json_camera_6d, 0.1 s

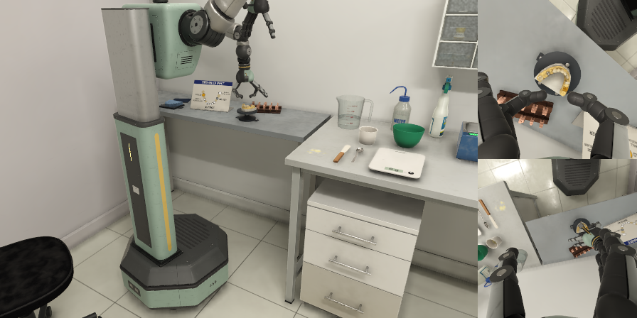R 86 -542 1483, 2 91 41, -75 -26 61, 126, tips 0 -75 145, 23 74 147, 0 74 147, -23 74 147. L 38 -315 1768, 6 91 41, -100 6 2, 29, tips 0 24 129, 23 -102 129, 0 -23 131, -23 -103 129. Base. Camera 1350, -1 -91 -41
{"right": {"position": [0.086, -0.542, 1.483], "rotation": [-0.659, 0.323, -0.679, -0.751, -0.257, 0.608], "gripper": 0.126, "thumb": [0.000, -0.075, 0.145], "index": [0.023, 0.074, 0.147], "middle": [0.000, 0.074, 0.147], "ring": [-0.023, 0.074, 0.147]}, "left": {"position": [0.038, -0.315, 1.768], "rotation": [0.003, 0.414, -0.910, -0.998, 0.060, 0.024], "gripper": 0.029, "thumb": [0.000, 0.024, 0.129], "index": [0.023, -0.102, 0.129], "middle": [0.000, -0.023, 0.131], "ring": [-0.023, -0.103, 0.129]}, "base": [0.000, 0.000, 0.000]}

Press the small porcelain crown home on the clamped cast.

{"right": {"position": [0.086, -0.542, 1.483], "rotation": [-0.659, 0.324, -0.679, -0.751, -0.255, 0.608], "gripper": 0.126, "thumb": [0.000, -0.075, 0.145], "index": [0.023, 0.074, 0.147], "middle": [0.000, 0.074, 0.147], "ring": [-0.023, 0.074, 0.147]}, "left": {"position": [0.039, -0.338, 1.757], "rotation": [0.003, 0.414, -0.910, -0.998, 0.059, 0.023], "gripper": 0.040, "thumb": [0.000, 0.030, 0.129], "index": [0.023, -0.102, 0.130], "middle": [0.000, -0.028, 0.131], "ring": [-0.023, -0.103, 0.129]}, "base": [0.000, 0.000, 0.000]}
